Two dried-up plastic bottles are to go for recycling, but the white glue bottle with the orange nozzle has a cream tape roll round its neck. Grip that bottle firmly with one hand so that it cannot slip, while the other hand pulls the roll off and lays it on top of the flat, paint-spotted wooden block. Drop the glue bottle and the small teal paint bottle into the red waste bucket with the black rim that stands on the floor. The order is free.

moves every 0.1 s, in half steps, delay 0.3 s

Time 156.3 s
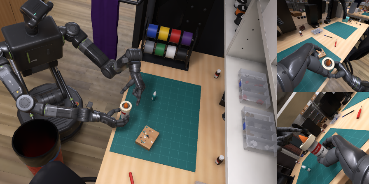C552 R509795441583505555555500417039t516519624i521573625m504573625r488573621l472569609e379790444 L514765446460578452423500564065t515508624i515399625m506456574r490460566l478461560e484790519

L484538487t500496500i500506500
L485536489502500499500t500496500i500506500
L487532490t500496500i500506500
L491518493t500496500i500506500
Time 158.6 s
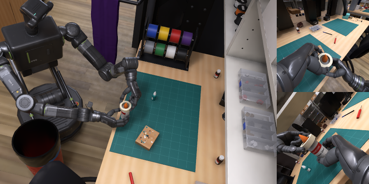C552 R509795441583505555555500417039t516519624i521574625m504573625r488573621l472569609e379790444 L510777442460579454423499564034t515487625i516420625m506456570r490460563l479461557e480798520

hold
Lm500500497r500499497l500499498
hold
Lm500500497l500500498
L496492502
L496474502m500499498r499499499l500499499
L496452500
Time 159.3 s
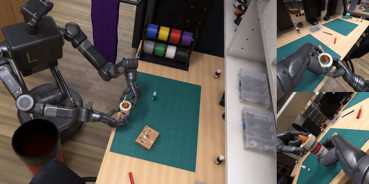C552 R509796441583505555555500417039t516519624i521573625m504573625r488573621l472569609e379790444 L510777442460579454423499564034t515487625i516420625m506456565r490459558l479459553e480798520

L497440499
R494494500 L497438499t502479496r500499499l500500499
R485498489498498505500e491504495 L501450497
R469506474495498509500e478506483 L507464491499496498500
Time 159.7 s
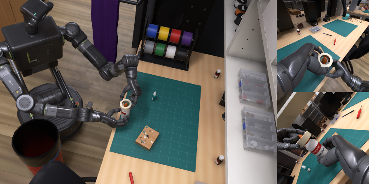C552 R510796441583505555555500417039t516519624i521573625m504573625r488573621l472569609e379790444 L510771442460579454423499564034t515487625i516420625m506455563r490458557l478458551e481795519

R445516456493496514500e454500463 L515480483499492498500
R426526447492494516500 L521490478500490500500
R409530449491494519500 L525502477500492500500
R406536461491494519500 L527508478499492498500
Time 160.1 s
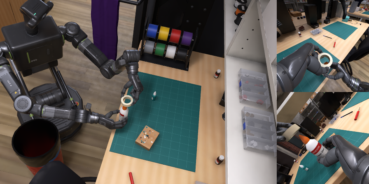C552 R506797437582510556556501417039t516519624i521574625m504573625r488573621l472569609e376790443 L512762440462579453422500563034t515487624i516420625m506455562r490458556l478458551e483787516

R403538471490494517500 L526514480499492498500
R402542478492494516500 L526516480498490501500
R401542485492494516500 L526518480498490501500
R400542490494494516500 L526520480499492498500
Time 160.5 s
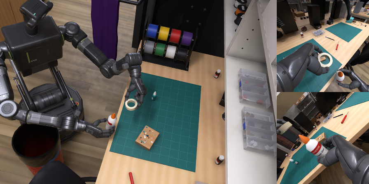C552 R488805427578524558559503419039t516519624i521573625m504573625r488573621l472569609e361789432 L517763435464580451419500558034t515486624i516420625m506455562r490458556l478458551e483784514

R400544494493494514500 L525522481499492498500
R401544496493494514500 L523524482500492500500
R400546499493494514500 L523526484500492500500t503480497i501522496r500499500
R400546501493494514500 L524526485499494498500
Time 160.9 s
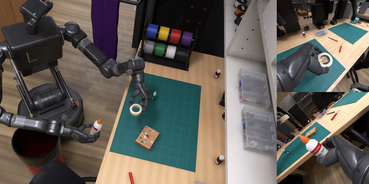C552 R468816423573535559561506421039t516519624i521573625m504573625r488573621l472569609e343788426 L524768431467579449415500553034t515486624i516420625m506455562r490458556l478458551e483784514

R402546504493494514500 L524528485499494498500
R403544506493496514500 L524530485500492500500
R404544508495496513500 L522530486498492501500
R404546508495494513500 L522530486498492501500
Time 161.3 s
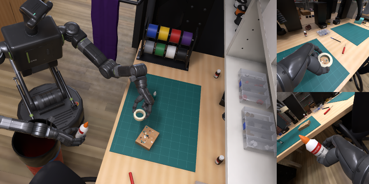C552 R448826423566546559563509423039t516519624i521573625m504573625r488573621l472569609e326789424 L529774427470579447413500549034t517487624i515420625m506455562r490457556l478458551e482784513

R402544509493494514500 L522532486499494498500
R402542511493494514500 L521532489499494498500t500479497
R403542512493496514500 L520534490500492500500
R403542512493496514500 L520536490500492500500
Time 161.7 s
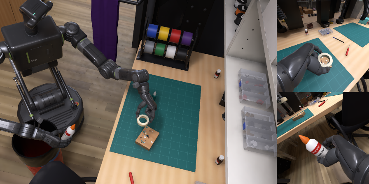C552 R427837424560554559565511424039t516519624i521573625m504573625r488573621l472569609e310789426 L534781423472579445411499545034t517487624i514420625m506455562r490457556l478458551e482784512

R401542513493494514500 L518538490500492500500
R404540514493494514500 L517540493499492498500
R403540517494494516500 L517542493499492498500
R401538518492494516500 L514544492498492501500
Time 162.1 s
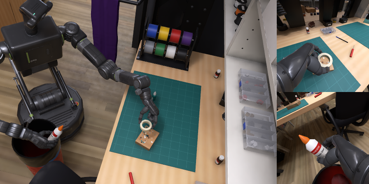C552 R407846426552563557565514426039t516519624i521574625m504573625r488573621l472569609e295786430 L539789420475579444409499541034t516487624i514420625m506455562r490457556l478458551e481784512

R401534518493494518500 L513546495498492501500
R406530518493494518500 L510546498500492500500
R424522515492494516500 L506538500500492500500t500479497
R443514513494496511500 L502530499500494500500
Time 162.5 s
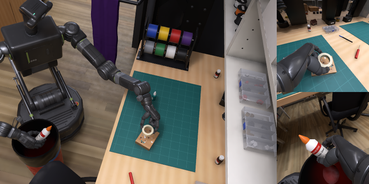C552 R386855429542571556567517427039t516519624i521574625m504573625r488573621l472569609e282783436 L542798418478579442407500536034t516487624i514420625m506455562r490457556l478458551e480785511

R469506509496498506500 L501516502499496498500
hold
R501496502 L499498503
hold
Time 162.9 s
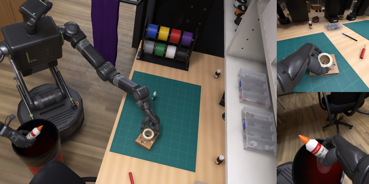C552 R371860432533578554567521429039t516519624i521574625m504573625r488573621l472569609e274778441 L543806417481579442405500531034t515487624i514420625m506455562r490457556l478458551e479788511

hold
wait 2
R504498500 L502496504
hold
R504498500t500535489i499481496m500488496r500494498
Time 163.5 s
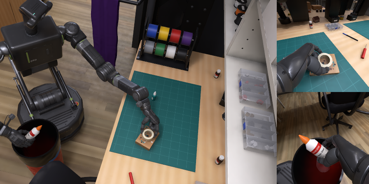C552 R370860432533578553567521429039t516519624i521574625m504573625r488573621l472569609e274777441 L543806418481579441405500531034t515487624i514420625m506455562r490457556l478458551e478789511

hold
hold
hold
L502500504
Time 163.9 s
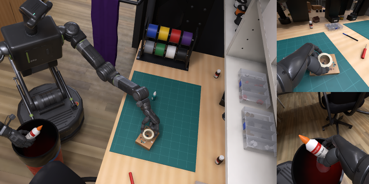C552 R371860432533578553567521429039t516519624i521574625m504573625r488573621l472569609e274778441 L544806418481579441405500531034t515487624i514420625m506455562r490457556l478458551e478789511

L501504502
L501508502
L499510503
L499510503
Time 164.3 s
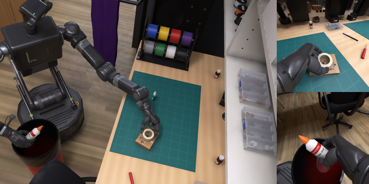C552 R371860432533578553567521429039t516519624i521573626m504573625r488572621l472569609e274778441 L544806418481579441405500531034t515487624i514420625m506455562r490457556l478458551e478789511

L499510503
L499510503t500479497
L499510503
L499510503
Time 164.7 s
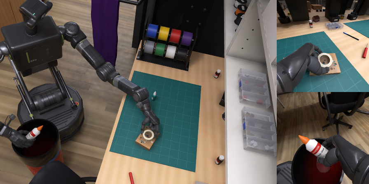C552 R371861432533578553567521429039t516519624i521573626m504573625r488572621l472569609e274778441 L544808418481579441405500531034t515487624i514420625m506455562r490457556l478458551e478789511

L499498503
hold
hold
hold
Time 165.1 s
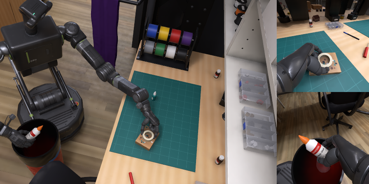C552 R371860432533578553567521429039t516519624i521573626m504573625r488572621l472569609e274778441 L544810418481578441405501531034t515487624i514420625m506455562r490457556l478458551e478790512

hold
Rr501495499
Rt500529492i500485496m501490497r501496499 Lt500484498i503517498
Rt500511498i500494499m500496499r500499500 Lt500494500i501507500
Rt500499500i500501500m500501500r499500500 Lt500501500i499500500
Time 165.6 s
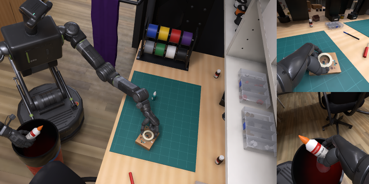C552 R371861432533578553567521429039t516519624i521573626m504573625r488572621l472569609e274778441 L544810418481579441405500531034t515487624i514420625m506455562r490457556l478458551e478790512

Rt500499500r500501500l500502500 Lt500501500i499499500
Rt500499500i500502500m500502500r500502500l500503500 Lt500502500i500498500
Rt500499500i500502500m500502500r500503500l500504500 Lt500502500i500498500
Rt500495500i500505500m500505500r500505500l500506500 Lt500505500i500495500m500500501r500501501l500500501
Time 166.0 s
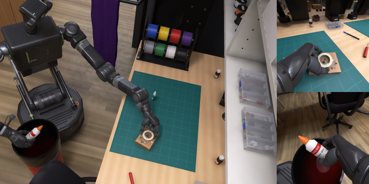C552 R371861432533578553567521429043t516517624i521575626m504574625r487573621l472569609e274778441 L544810418481579441405500531036t515488624i514418625m506455562r490457556l478458551e478790512

Rt500492500i500509500m500510500r500511500l500514500 Lt500509500i500491500m500501506r500502503l500501503
Rt500488500i500513500m500514500r500515501l500518500 Lt500512500i500488500r500501503l501503504
Rt500486500i500516500m500517500r500518501l500518498 Lm500500506r500502506l500501504
Rt500488500i500512500r500512500l500512497 Lm500500506r500501505l501500502
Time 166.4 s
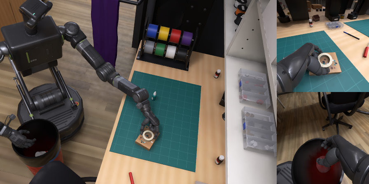C552 R371860432533578553567521429050t515514624i521578626m504578625r488577621l472575609e274778441 L544810418481579441405500531042t515492624i514414626m506455563r490457557l478459551e478790512

Lm500500505r500500504l501500502
Lr500500502l501500502
Lm500500502r500500502
Ll500500502
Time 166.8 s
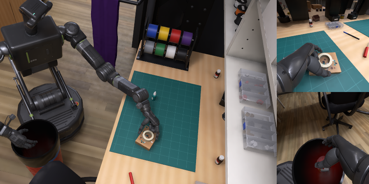C552 R371860432533578553567521429083t515498625i521596626m504596626r487596622l472595607e274778441 L544810418481579441405500531058t515503624i514404626m506456572r490460563l478460555e478790512

Lr500500502
Ll500500502
hold
Ll500500501
hold
L500494504
R502496495 L501480519501496502500
R505492487500502500500 L505464537501494502500
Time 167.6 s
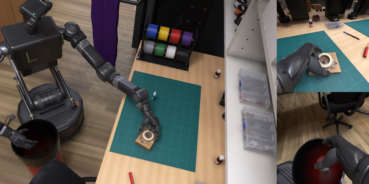C552 R371860432533578553567521429085t515497625i521597626m504597625r487597621l472597606e274778441 L544810418481579441405500531058t515503624i514404626m506456574r490459566l478460559e478790512

R509488479 L508452562502492499500
R511488474500504500500 L509448579502490499500
R511488469 L510452591502490499500
R511488469498504501500 L510458596503490501500
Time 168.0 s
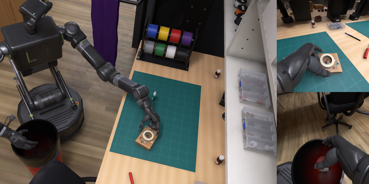C552 R372860430533578553566521428085t515497625i521597626m504597625r487597621l472597606e274778441 L545805422483579441404500528058t515503624i514404626m506456574r490459566l478461559e479791513

R513488469 L511464599503492501500
R512490467500504500500 L509468600503492501500
R511492465 L510472602503492501500
R513492464500504500500 L508476603501492502500
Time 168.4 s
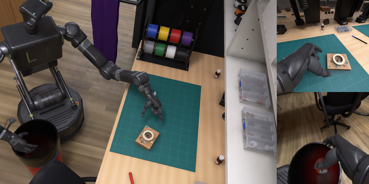C552 R374858424534578552565521427085t515497625i521597626m504597625r487597621l472597606e276778439 L547796441488580441402500520058t515503624i514404626m506456574r490459566l478461559e482798523

R515492463 L509480605500492500500
R514492462500504500500 L511484604502492499500
R513490460 L511488604503490501500
R515490457497504499500 L511490604503490501500
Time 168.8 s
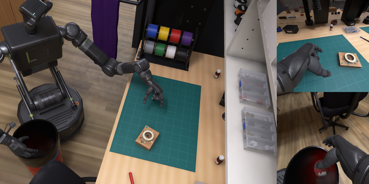C552 R377856416535578552563521425085t515497625i521597626m504597625r487597621l472597606e279780438 L550791461491580441401500514058t515503624i514404626m506456574r490459566l478461559e485802534

R516490450498504501500 L510496602503488501500
R520490444500504500500 L511502598503486501500
R521488446500504500500 L508510577503486501500
R516490454500504500500 L506514550502488499500
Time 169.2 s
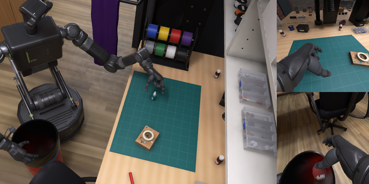C552 R380855407537578551561521424085t515497625i521597626m504597625r487597621l472597606e283781435 L552789482496581442400500507058t515503624i514404626m506456574r490459566l478461559e486806546

R510492472 L503510523
L501502508502498499500
hold
R498496501 L498496501
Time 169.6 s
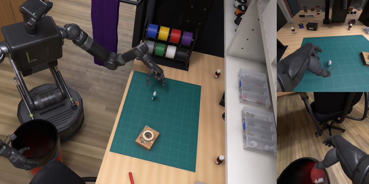C552 R383853397538578550559521422085t515497625i521597626m504597625r487597621l472597606e289783432 L555792496501582442400500498058t515503624i514404626m506456574r490459566l478461559e485809555

hold
hold
hold
R498500501 L498498501
hold
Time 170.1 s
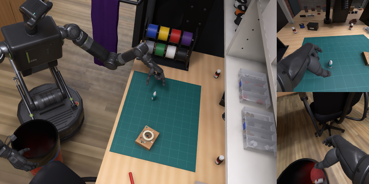C552 R384853396538578550559521422085t515497625i521597626m504597625r487597621l472597606e290784432 L555792496501582443400500498058t515503624i514404626m506456574r490459566l478461559e485810555

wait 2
L500518494t500495500i500504500
L501536487
L501546482i500504500
L502546484t500496500i501504500
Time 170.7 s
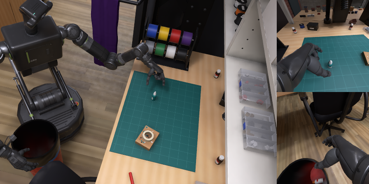C552 R384853396538578550559521422085t515497625i521597626m504597625r487597621l472597606e290784432 L555792496501582443400500498058t515503624i514404626m506456574r490459566l478461559e485810555

L500548485t500496500
L501546482t500496500i500504500
L501540478t500496500i500504500
L501532478t500496500i500504500
